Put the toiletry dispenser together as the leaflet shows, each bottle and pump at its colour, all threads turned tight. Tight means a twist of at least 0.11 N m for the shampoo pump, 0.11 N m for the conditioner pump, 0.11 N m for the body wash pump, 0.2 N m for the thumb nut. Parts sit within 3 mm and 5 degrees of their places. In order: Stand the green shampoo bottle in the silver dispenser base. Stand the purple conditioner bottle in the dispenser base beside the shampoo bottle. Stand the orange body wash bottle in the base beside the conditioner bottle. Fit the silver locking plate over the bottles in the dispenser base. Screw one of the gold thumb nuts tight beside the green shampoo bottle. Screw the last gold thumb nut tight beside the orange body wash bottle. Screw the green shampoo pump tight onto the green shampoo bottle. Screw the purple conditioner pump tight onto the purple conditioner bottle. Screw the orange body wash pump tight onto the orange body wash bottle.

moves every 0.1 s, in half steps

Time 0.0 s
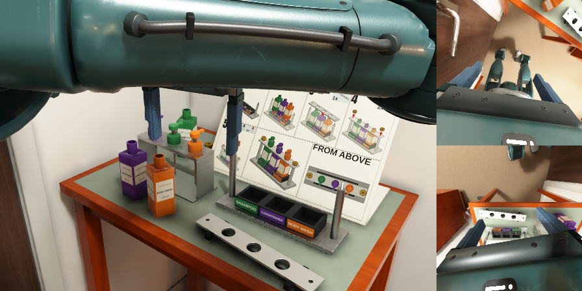C525 R488556375500600499409501541110e533510316 L410530393499600499591500459110e352429380

hold
B501498504
B504494514
B509487528
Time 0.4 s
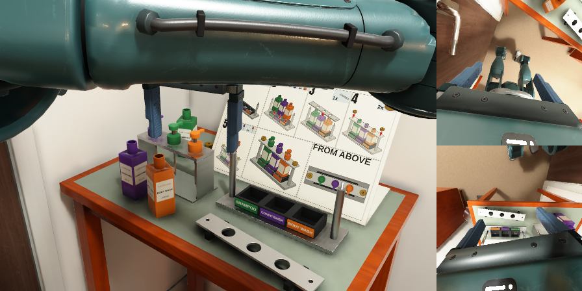C525 R488556378500600499408501539110e534510319 L410530394500600500592500461110e352429380

B514481542
B518476554
B521472564
B523469569
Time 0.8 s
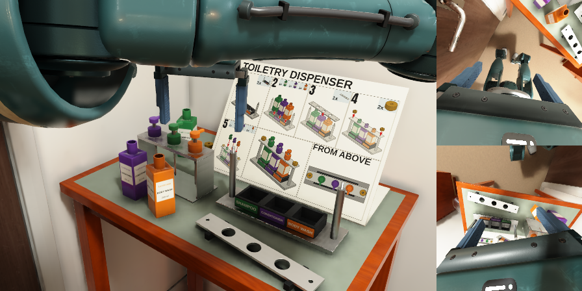C525 R491556396501600499403501522110e545510343 L411530398500600499597500478110e356429375

B524468573
B524468573
B524470571
B522472565
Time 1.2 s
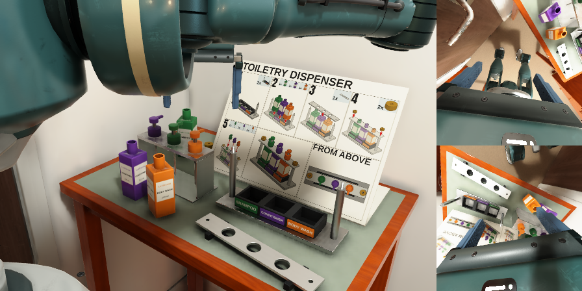C525 R490556419501600499400501501110e554510379 L411530404500600499600500499110e362429369

B519475558
B514480547
B510485534
B506491520
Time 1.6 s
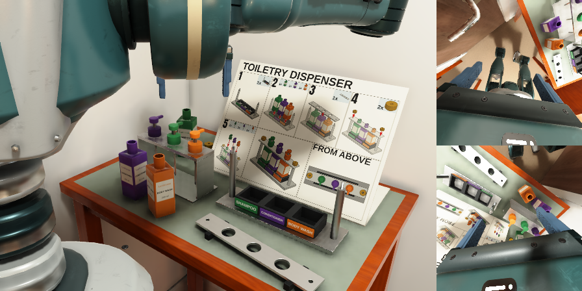C525 R486556432501600499401501488110e555510404 L410530407500600499599500512110e367429366

hold
hold
hold
hold
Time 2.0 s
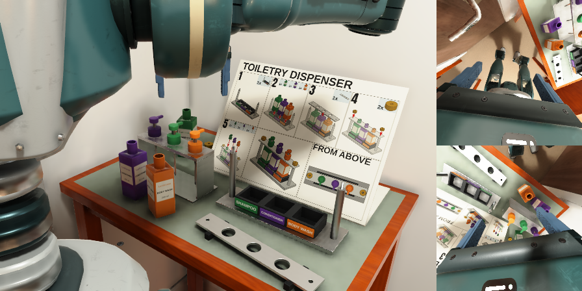C525 R486556432501600499401501487110e555510406 L410530407500600499599500513110e367429365

hold
R496508531500528500460
R491516564500558500460
R487522581499570502460
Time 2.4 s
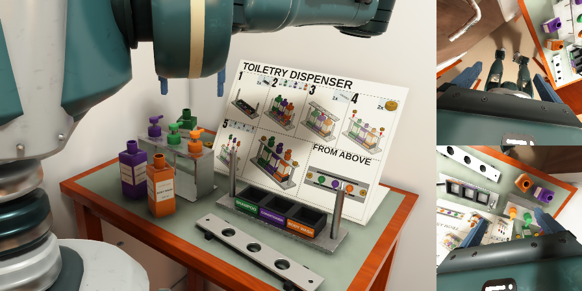C525 R485558442501600499401501515097e552511409 L410530407500600499599500513110e367429365

R488524583499574502465
R490522584500576500500
R488522583502576501500
R487522585502574501500
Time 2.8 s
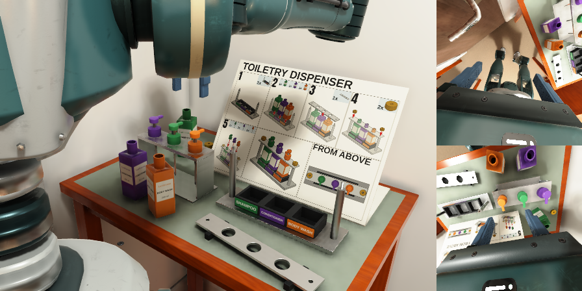C525 R482564460500600499425501566066e545514416 L410530407500600499599500513110e368429365

R489522586502576501500
R487522585500576500500
R487522585500574500500
R487522585502574501500
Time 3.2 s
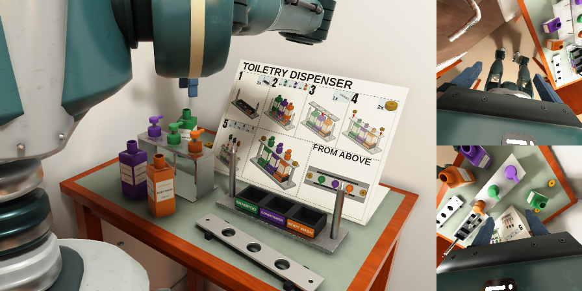C525 R480569478500600498472501596066e534517424 L410530407500600499599500513110e368429365

R489522586502576501500
R487524585502574501500
R489528581503566499500
R490532566503540499500
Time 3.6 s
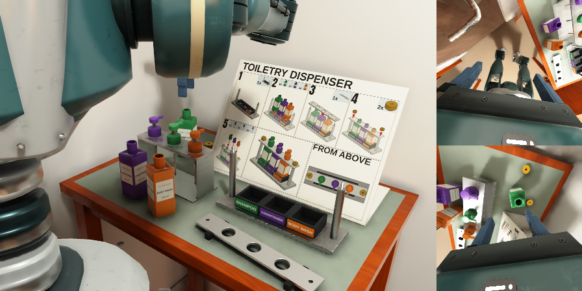C525 R478575495500600499522501598066e520518431 L410530407500600499599500513110e368429365

R492532547502514501500
R496520527
hold
R501500503
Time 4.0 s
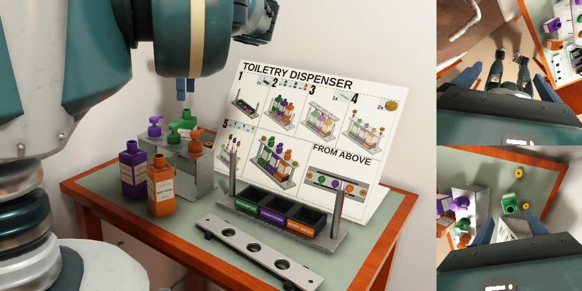C525 R478578500500600500525500597066e512519434 L410530407500600499599500513110e368429365

hold
R500500500
hold
hold
R501532503500498500500
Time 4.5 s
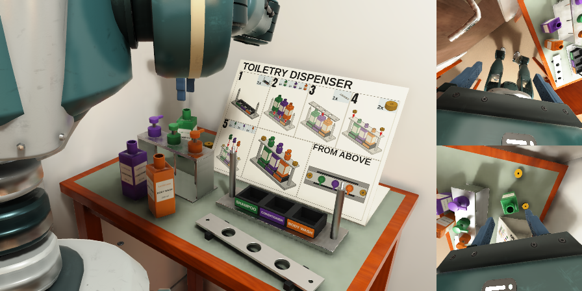C525 R478579500499600500524500597066e512519434 L410530407500600499599500513110e367429365

R502564505
R500582504
R500578504501498498500
R499570502
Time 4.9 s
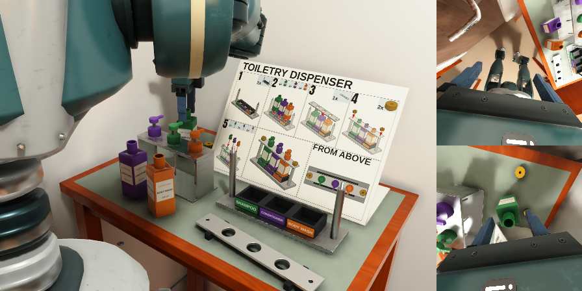C525 R478596501500600500523500597066e507525433 L410530407500600499599500513110e367429365

R500556500
R500530500
R500510500
hold
hold
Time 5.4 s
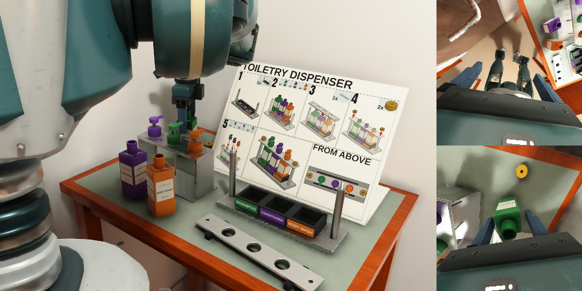C525 R478601501500600500523500597066e504529433 L410530407500600499599500513110e367429365

R500498500500500500475
hold
hold
hold
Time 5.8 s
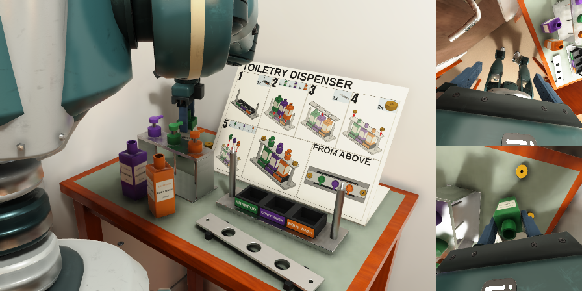C525 R478601501500600500523500597046e504528433 L410530407500600499599500513110e367429365

hold
hold
R500500500500500500495
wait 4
R500460500500504500500
R502420496500508500500
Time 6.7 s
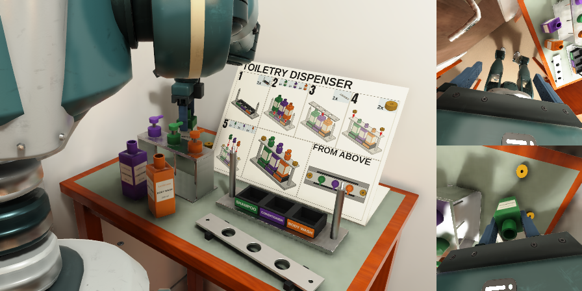C525 R478598501500600500524500597046e505527433 L410530407500600499599500513110e367429365

R510396489499510502500
R517396479499512502500
R529410463500514500500
R541434442498514499500
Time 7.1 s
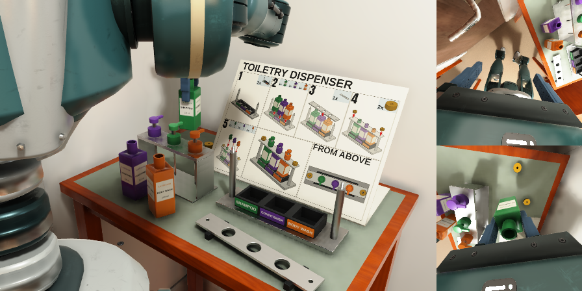C525 R481577497500600501532499595046e519519431 L410530407500600499599500513110e367429365

R556466427498514499500
R566496419497514501500
R571516414497514501500
R571522414498516499500
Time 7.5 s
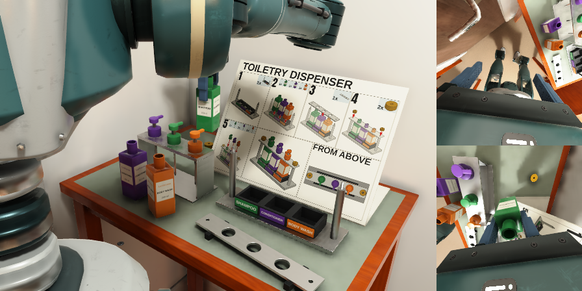C525 R494574480500600500542500591046e540519420 L410530407500600499599500513110e367429365

R572524417500516500500
R573526420499514502500
R573526420497514501500
R573524420498514499500
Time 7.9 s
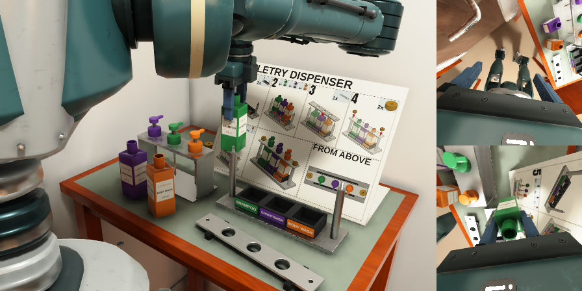C525 R510579462500600500552500585046e556517403 L410530407500600499599500513110e367429365

R571526419500514500500
R567528422500514500500
R552532439498510499500
R536534458498506499500
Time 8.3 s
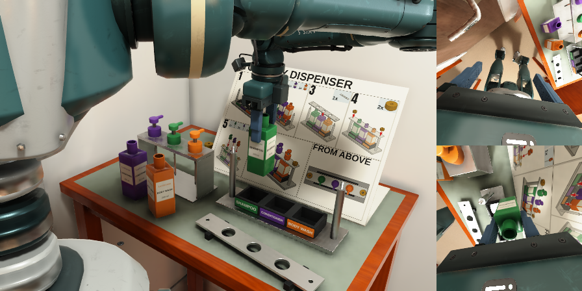C525 R524585445500600500560500580046e565512386 L410530407500600499599500513110e367429365

R519522478
hold
R500500500500500500500
hold
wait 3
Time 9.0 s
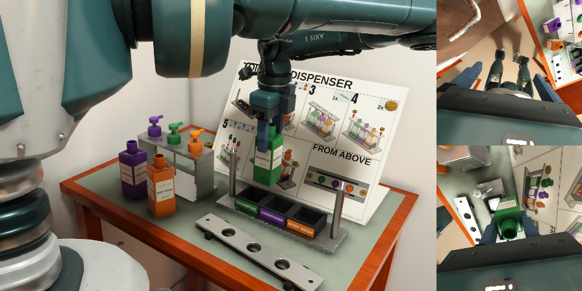C525 R526588442500600500561500579046e566511383 L410530407500600499599500513110e367429365

R482504478
R466508456498498499500
R465508454
R472506462
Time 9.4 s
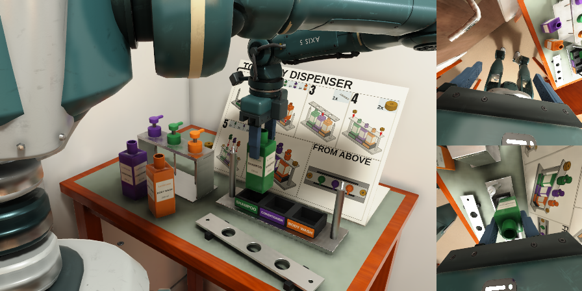C525 R521589436501600499560500580046e567511382 L410530407500600499599500513110e367429365

R484504479
R495502493
R498500499
hold
hold
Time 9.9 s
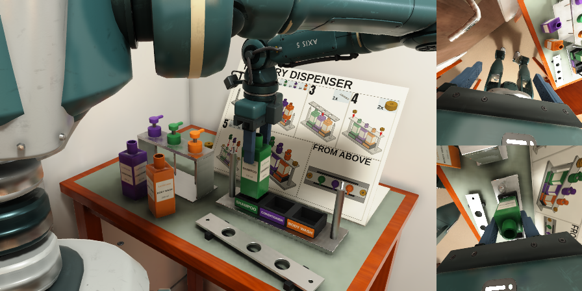C525 R518590433501600499560500580046e567510381 L410530407500600499599500513110e367429365

R500502500
R500506500
R500510500
R500510500
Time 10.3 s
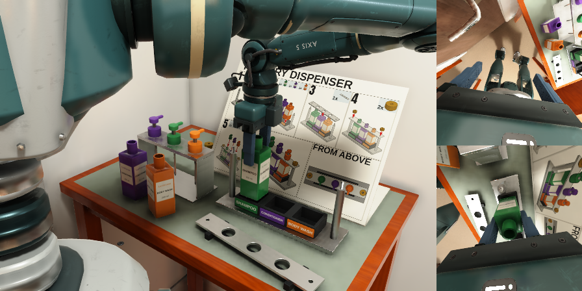C525 R518591433501600499561500580046e566511382 L410530407500600499599500513110e367429365

R500510500
R500512500
R500512500
R500510500
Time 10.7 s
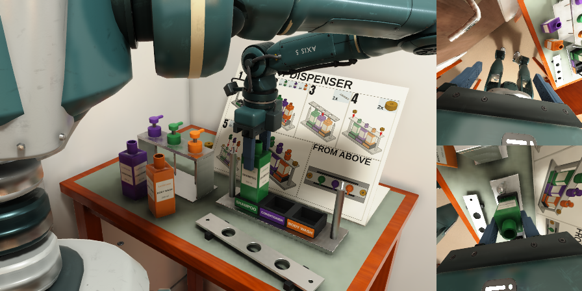C525 R518594433501600499560500580046e566512382 L410530407500600499599500513110e367429365

R500510500
R500512500
R500512500
R500510500
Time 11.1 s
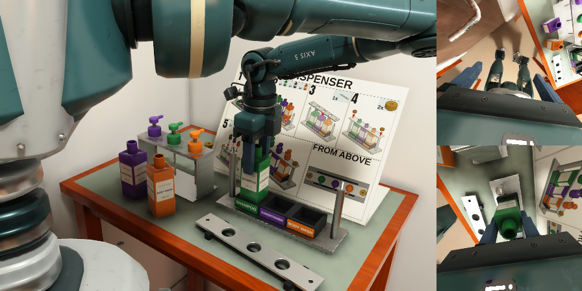C525 R518596433501600499560500580046e566513383 L410530407500600499599500513110e367429365

R500510500
R500512500
R500512500
R500510500
